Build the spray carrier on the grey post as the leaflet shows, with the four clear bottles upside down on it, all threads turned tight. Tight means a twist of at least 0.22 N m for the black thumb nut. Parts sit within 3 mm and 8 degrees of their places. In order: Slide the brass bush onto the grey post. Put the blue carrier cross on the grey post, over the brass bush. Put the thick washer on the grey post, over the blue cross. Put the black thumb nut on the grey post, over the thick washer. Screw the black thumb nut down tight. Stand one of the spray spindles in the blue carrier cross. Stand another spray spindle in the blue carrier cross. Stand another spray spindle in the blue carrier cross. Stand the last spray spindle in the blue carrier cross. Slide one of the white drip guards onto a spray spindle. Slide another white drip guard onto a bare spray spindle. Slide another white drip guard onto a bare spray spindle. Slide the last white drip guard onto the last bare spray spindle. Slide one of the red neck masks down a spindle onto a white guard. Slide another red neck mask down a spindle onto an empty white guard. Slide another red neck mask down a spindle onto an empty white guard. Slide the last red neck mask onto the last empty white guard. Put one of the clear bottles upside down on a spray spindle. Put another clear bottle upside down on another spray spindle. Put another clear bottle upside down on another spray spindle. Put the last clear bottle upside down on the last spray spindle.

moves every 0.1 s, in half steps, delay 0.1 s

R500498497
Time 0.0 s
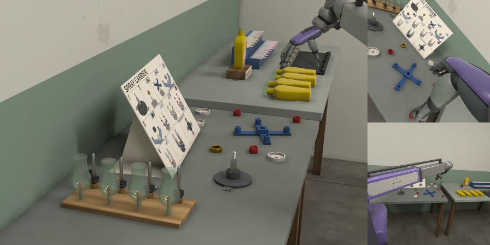C520 R599625741500600500400500496093t515490622i521603619m504605623r487605619l472601598e632579722

R500500497
Re503500500
Re502500501
Re498496499
Re501496498
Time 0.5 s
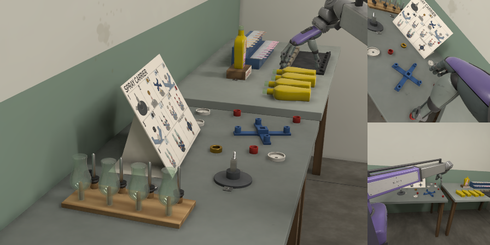C520 R599625741500600500400500496093t515490622i521603619m504605623r487605619l472601598e632579722

Re500496500
Re500496500
Re500494500
Re500494500
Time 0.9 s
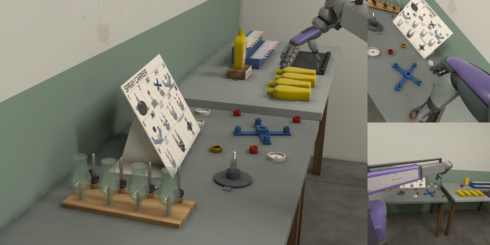C520 R599625741500600500400500496093t515490622i521603619m504605623r487605619l472601598e632578722

Re500494500
Re500496500
Re500496500
R500498497e500498500
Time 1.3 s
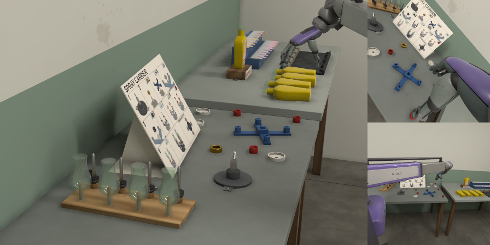C520 R599625741500600500400500496093t515490622i521603619m504605623r487605619l472601598e633577722

R500496497
hold
hold
hold
hold
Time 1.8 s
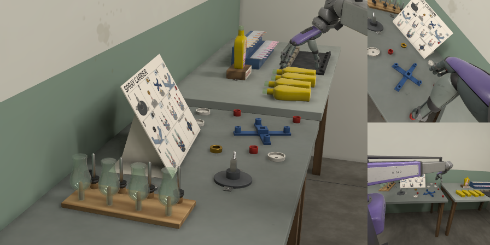C520 R599625741500600500400500496093t515490622i521603619m504605623r487605619l472601598e632576722

Ri501500500r500490503l500497501
Ri502500500m501500500r500466500l501481506
Rm502500500r502438482l505453501
Ri502500500m502500500r503440465l509438479
Rr504459459l509451471
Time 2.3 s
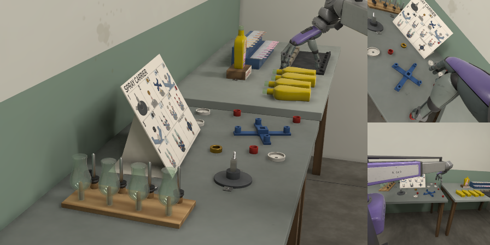C520 R599625741500600500400500496093t515490622i523603619m505605623r487559615l474571604e632576722

Rr503484472l507474471
Rl503493485
Rt500501500m500499500r501499495l502498492
R487506491t500504500i500497501m500496500
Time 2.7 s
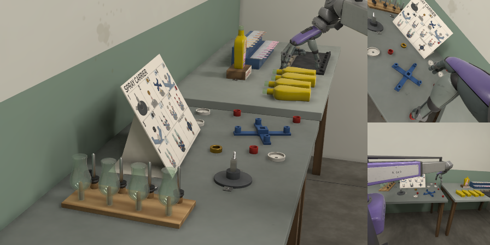C520 R599625741500600500400500496093t515490622i524603619m506605623r491532580l481533574e633576721

R469518478503502500500t500508500i500494502m500492500r500500498l501500498
R448530462t500510500i500491503m500490500
R433536453500500500500t500511500i500492502m500489500
R421544445t500511500i500491502m500489500
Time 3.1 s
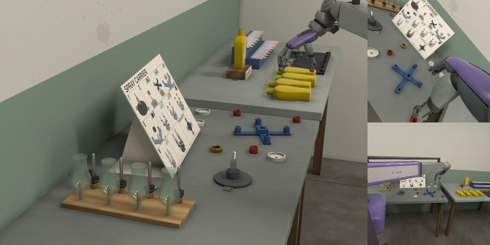C520 R594629738500600501400500497086t515497622i524598621m506598623r492532578l482532571e628579718

R417548441t500512500i500491501m500489500
R415550440t500510500i500490501m500490500
R413550439t500507500m500495500
R415550440i500497500m500499500
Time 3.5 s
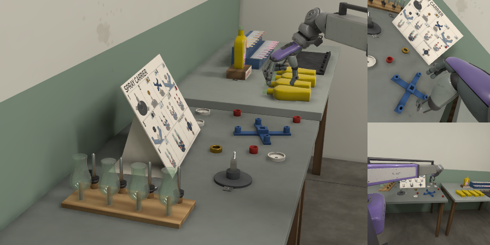C520 R579638727500600500400500496060t515510622i524587623m506585623r491532578l482532570e615587708

R415550440t501514498i499490500m500490498r500499498l501500499
R415550440t500495500i500499500m500498500r500499500l501500500
R413550439t500496500i500499500
R415550437t499494501r500500501
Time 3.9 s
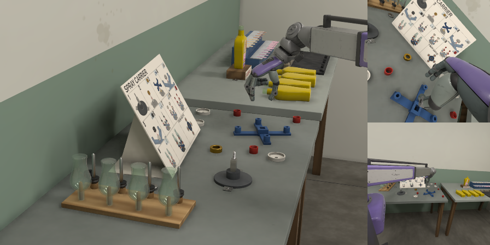C520 R563648716501600500400501496043t516520621i523578623m506577622r491531577l482532570e602596698

R415550437
R415550440
R415550440
R418548442
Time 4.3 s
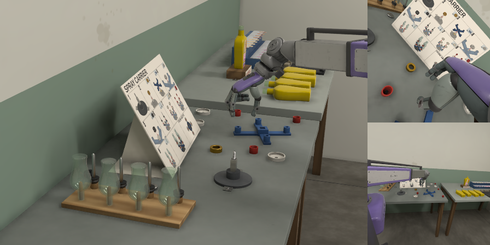C520 R544659702501600500400501496052t515514622i524581623m506581623r492531579l482532570e584606686

R423544446
R434538454
R447532461
R467520474
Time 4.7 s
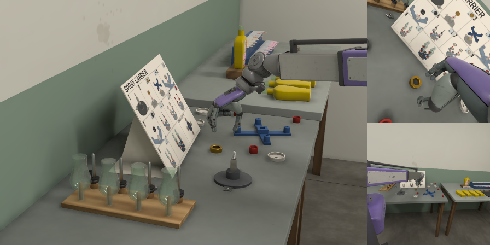C520 R531667693501600500400501496052t515514622i524581623m506581623r492531579l482532570e575612680

R484508488
hold
hold
hold
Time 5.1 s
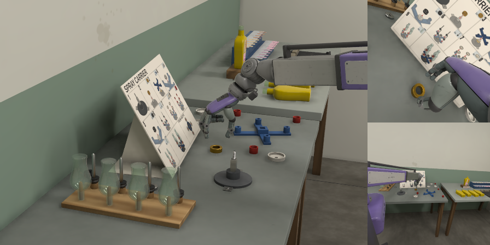C520 R527670690500600500400500496052t515514622i524581623m506581623r492531579l482532570e571614677

R501498498
hold
R501496498
hold
hold
R501498498
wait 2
R500520500500498500500
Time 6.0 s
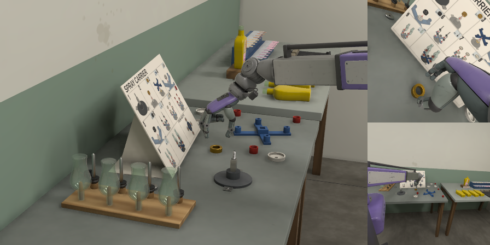C520 R527669690500600500400500496052t515514622i524581623m506581623r492531579l482532570e571614677

R499542502
R500554503
R502546501t500504500i500499500m500498500
R500532500t500507500i500496500m500495500
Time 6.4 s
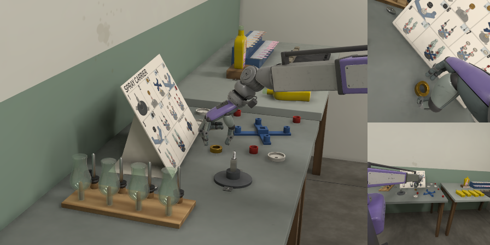C520 R527678690500600500400500495052t515514622i524581623m506581623r492531579l482532570e571621678

R501518498
R500508500t500503500i500495500m500495500
Ri500495500m500495500
Ri500494500m500495500
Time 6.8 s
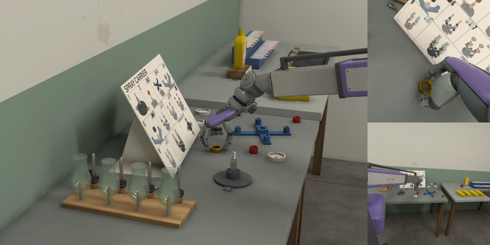C520 R527681690500600500400500495041t515520622i524576623m506575623r492531579l482532570e571624678

Rt500501500i500494500m500495500
Rt500505500i500494500m500495500
Ri500494500m500495500
R501498498t500501500i500494500m501500500
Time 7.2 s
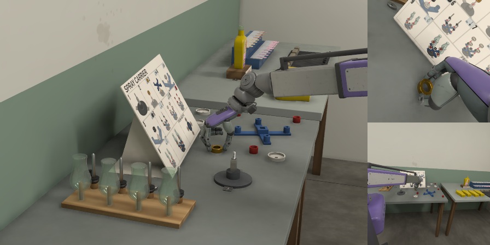C520 R527681691500600500400500495034t515521623i524570623m506570623r492531579l482532570e571624678

Rt500507498i500497499m500497498r500500499
Rt501516495i499494498m500493497r500499496l501499497
Rt502522494i498492498m500490497l501499496
Rt502517496m500492498r500499496l502499496
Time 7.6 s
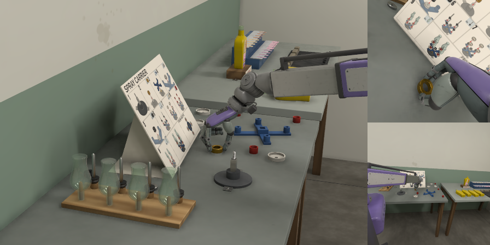C520 R527681690500600500400500495032t515522622i524569623m506570623r492531577l482532569e571624678

Rt502516496m500491498r500499496l502500496
Rr500499496l502500496
R501492498t502517495i499490498m500491497r500499496l501499496
R501482498t502518495r500499496l500499496
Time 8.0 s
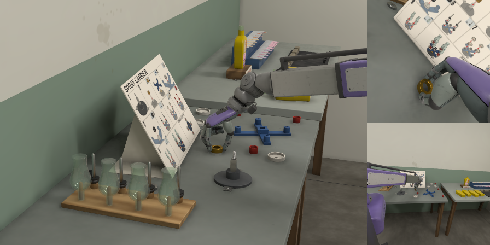C520 R527681690500600500400500495032t515522622i524569623m506569623r492529572l484531563e571624678

R502470491r500499496l500499496
R504458478r500499496
R508450456t502520494i499489498m499490497r500499496l501500498
R511448434t502522493i498488497m499489496r500499496l500501498
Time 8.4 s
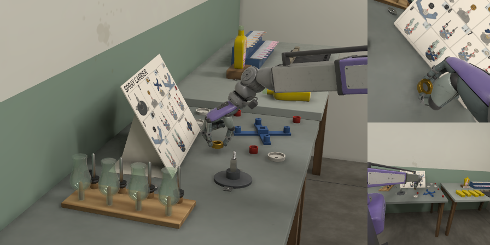C520 R527675688500600500400500495031t515522622i524568623m506569623r492528569l483530559e571620676

R514448413r500500496
R516452400
R516452393
R518452391
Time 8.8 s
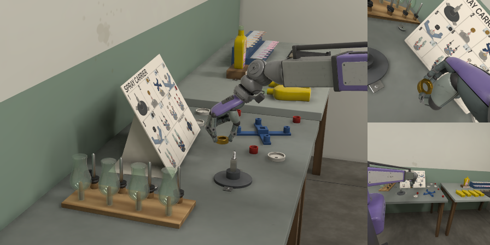C520 R530665669500600500400500495031t515523622i524568623m505568623r492528565l483531557e576609657

R516452390r500501498
R516452390
R516456397
R515464405
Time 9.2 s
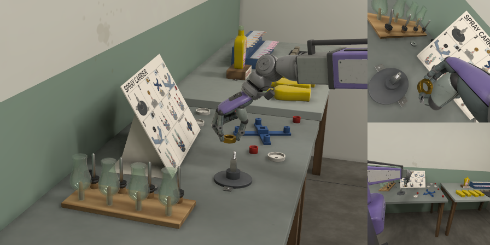C520 R533657651500600501400500495031t515523622i524568623m505568623r492529564l483531557e580603643

R514482421
R509500440
R506512465
R503512482
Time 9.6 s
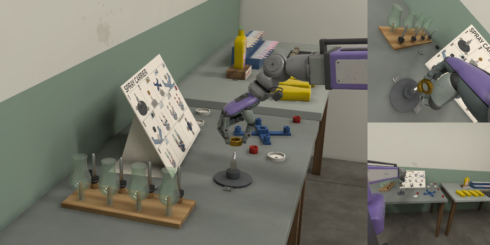C520 R536654636500600500400500495031t515523622i524568623m505568623r492529564l483531557e584600629

hold
hold
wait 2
Rt501522493
R500498503
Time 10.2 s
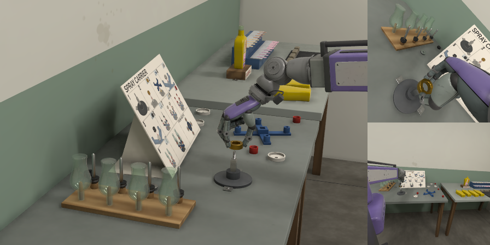C520 R536655635500600500400500495031t515523622i524568623m505568623r492529564l483531557e584601627

hold
hold
hold
R498506499
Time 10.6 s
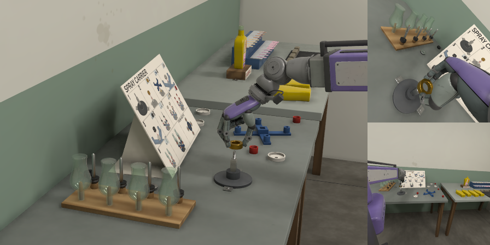C520 R536655636500600500400500495031t515523622i524568623m505568623r492529564l483531557e584601627

R498514499
R498520499
R500520500
R500526500
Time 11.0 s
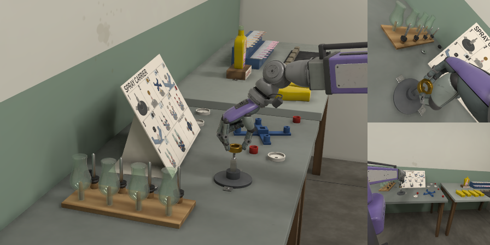C520 R536658635500600500400500495031t515523622i524568623m505568623r492529564l483531557e584603627

R500532500
R500526500
R500516500
R500508500
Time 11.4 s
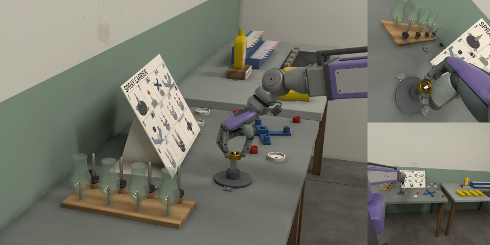C520 R535664635500600500400500495031t515523622i524568623m505568623r492529564l483531557e584608627

R500506500
R501504498
hold
hold
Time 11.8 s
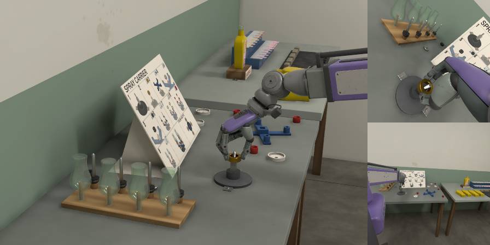C520 R535665635500600500400500495031t514523622i524568623m505569623r492529564l483531557e583609627

hold
R502512501
R502526501
R500536500
R501536498t501516495i499491498m501492497
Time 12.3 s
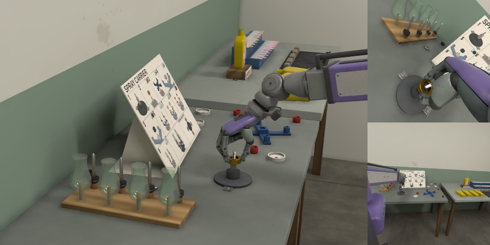C520 R535669635500600500400500495031t514523622i524568623m505569623r492529564l483531557e583613628

R500526500t500506499i500497499m500497499
R503516500t500499500i500501500m500501500r500500499
Rr500500499
Ri500501500m500501500r499500500
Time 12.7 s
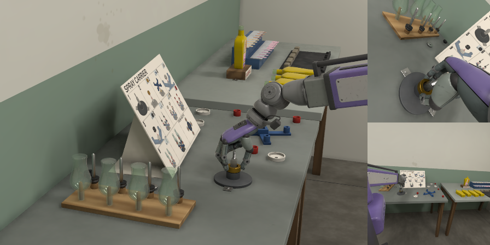C520 R535673635500600500400500495033t514521622i524569623m505569623r492529564l483531557e583616628

R500498500t501500500i500501500m500501500r499500500
Rt501497500i500503500m500503500r500500499
Rt501494500i500507500m500508500r500500503l500500504
R500496500t501491500i500510500m500510500r500501507l500500505
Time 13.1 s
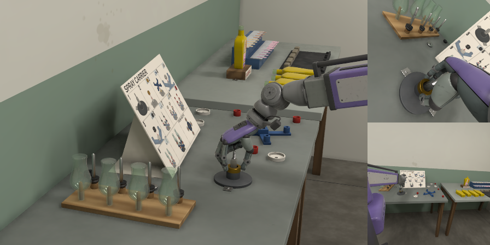C520 R535673635500600500400500495036t514520622i524571623m505572623r492529565l483531557e583616628

R500486500t500495500m501508500r500501505l500501510
R500470500t500498500r500500503l500500505
R501452498m501501500r499501503l500500503
R503436502500502500500r499501503l500500502
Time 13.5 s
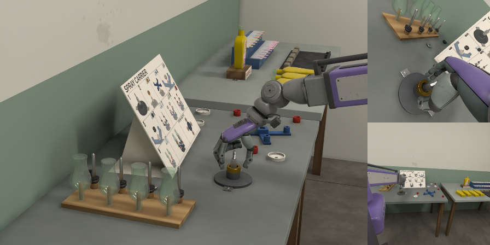C520 R535671635500600500400500495053t515513622i524580623m506581623r492530571l483531564e583614628

R504418508500504500500
R511420523500512500500t500501500i500499500r500501505l500501506
R519446549500524500500t501506499i500496500m500497499r500501503l500501505
R528478573500534500500t500501500i500498500m500499500r500501503
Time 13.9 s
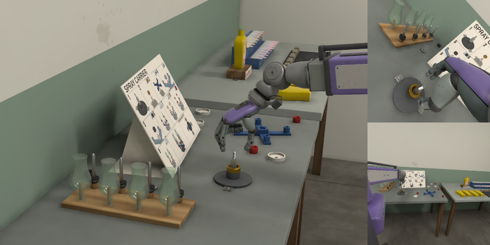C520 R536657637500600500400500498052t515514622i524581623m506581623r491531575l482531566e584602628

R532500585500540500500t500502500i500498500m500498500l500501502
R533508586500542500500t501509499i499495500m500495500r500499497l501500499
R532512585502542501500t500499500i500501500m500499500r500500499l500501501
R533512584502540501500t500498500r500499500
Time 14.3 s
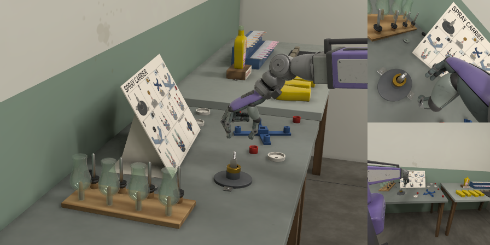C520 R542655654500600499403500526042t515520622i524576623m506577623r491531577l482532569e590601636

R532512585503540500500r500500501
R532512585501540498500
R532512585501542498500
R533512586500542500500
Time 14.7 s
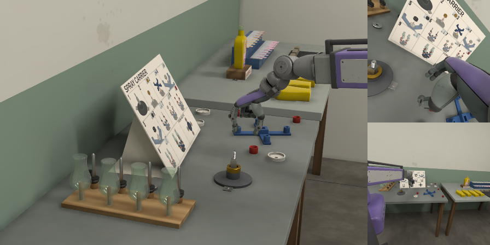C520 R548658670500600500414500550048t515516622i524579623m506579623r491531578l482533570e592603644

R532512585502542501500
R532512585503540500500
R533512584501540498500
R533512584501540498500
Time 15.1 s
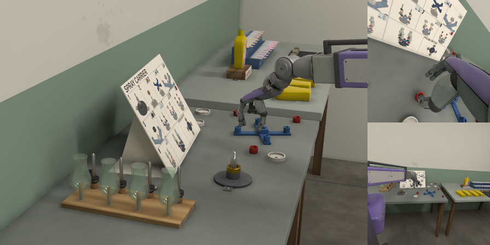C520 R553660685499600500428500570048t515516622i524579623m506579623r491531578l482533570e593605651

R532512585501542498500
R532514585501542498500
R532514585501542498500
R533514584503542500500
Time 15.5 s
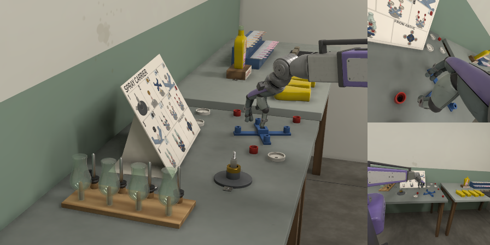C520 R559662701500600499450500586048t515516622i524579623m506579623r491531578l482533570e592607661

R533512584503542500500
R531512582500540500500
R529510578500538500500
R527510572501534498500
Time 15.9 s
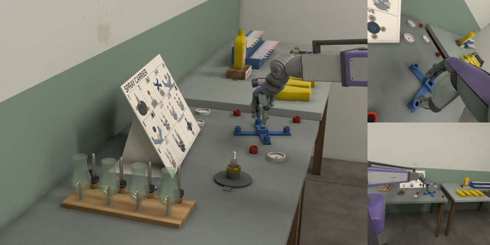C520 R565664717499600500475500597048t515516622i524579623m506579623r491531578l482533570e591609672

R523508559501528498500
R518506543501522498500
R509502522
R502500507
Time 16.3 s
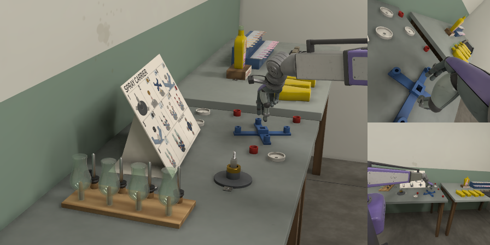C520 R569666730500600500494500600048t515516622i524579623m506579623r491531578l482533570e589611682

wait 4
R500498497
hold
R500498497
hold
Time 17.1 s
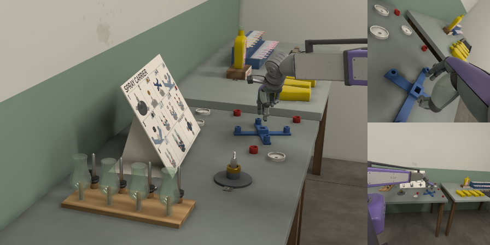C520 R569666730500600500496500600048t515516622i524579623m506579623r491531578l482533570e589611683

hold
R500524500
R500548500
R500560500
R501550498t500503500i500498500m500499500
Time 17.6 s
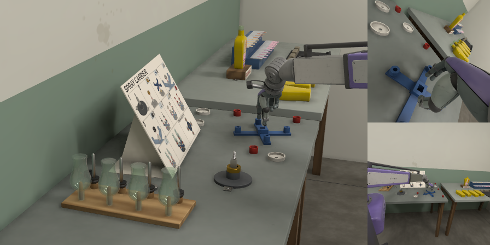C520 R569672731500600500496500600048t515516622i524579623m506579623r491531578l482533570e588615683

R501534498t500506500i500495500m500495500
R501520498
R500508500i500495500m500495500
Rt500503500i500496500m500495500
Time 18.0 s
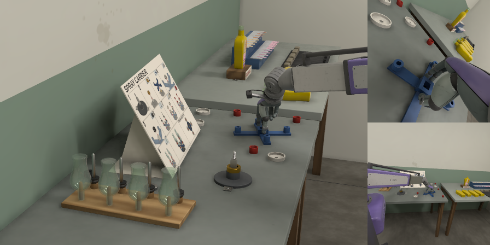C520 R569679730500600500496500600038t515521622i524574623m506574623r491531578l482533570e588622683

Rt500503500i500496500m500495500
R500498497t500503500i500496500m499500500
Rt500501500i500496500m500501500
Rt500506499i499498500m500496499r500500499
Rt502517495i499492498m500490497r500499496l501499497
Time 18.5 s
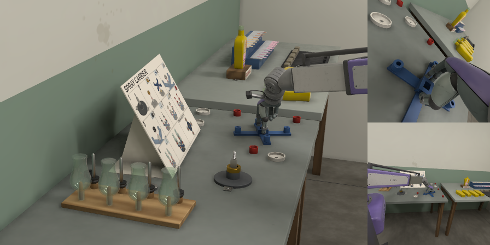C520 R569679730500600500496500600034t515523622i524571623m506573623r491531578l482533570e588622683

Rt503527490i498486497m500485495l502499496
Rt503529489i498485497m499485495r500499496
Rt503529489i498485497m499484495r500499496l502500496
Rr500499496l501499496
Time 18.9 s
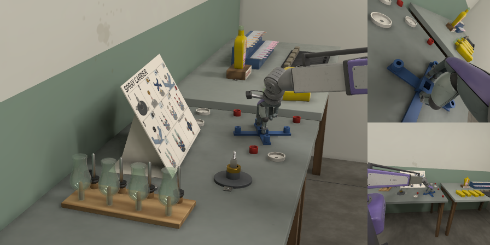C520 R569679730500600500496500600030t515525622i523570623m506570623r492530575l483532566e588622683

Rr500499496
Rr500499496l501499496
R501492498r500499496l501500496
R501482498
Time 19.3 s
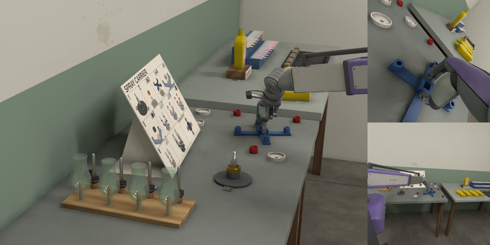C520 R569679730500600500496500600030t515525622i523570623m506570623r492529571l483530562e588622683

R497470490r500499496l500500497
R492458477500502500500
R485454457500504500500r500500496l500500498
R477454433500508500500
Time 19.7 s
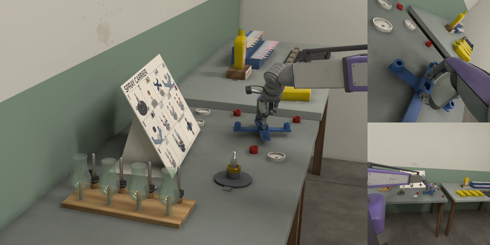C520 R568673728500600500496500600030t515525622i523570623m506570623r492528567l483530558e588618681

R469458413500510500500
R463462398500512500500r500500497
R462466393500512500500
R460466392500512500500
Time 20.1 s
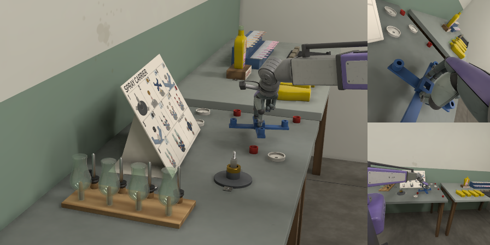C520 R562666711500600501503499600030t515525622i523570623m506570623r492528565l483531557e583611667

R459466390499512502500
R460466392497512500500
R460466392497512500500
R460464392498512499500
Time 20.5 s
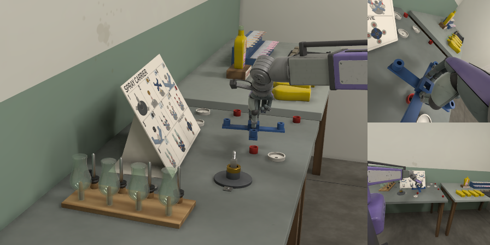C520 R555660690500600500511500599030t515525622i523570623m506570623r492528564l483531556e576606649

R460464392500512500500
R460466392498512499500
R460466392498512499500
R460466392497512500500
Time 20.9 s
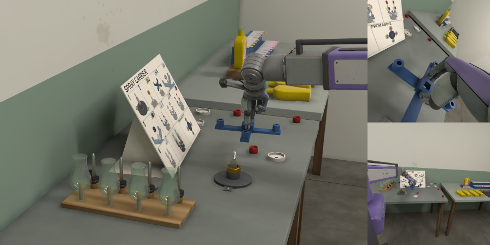C520 R547653667500600501521499598030t515525622i523570623m506570623r492528564l483531556e567599627

R460468392499512502500t502528489r500501498
R460472392499514502500
R461482397498512499500
R464498407498510499500
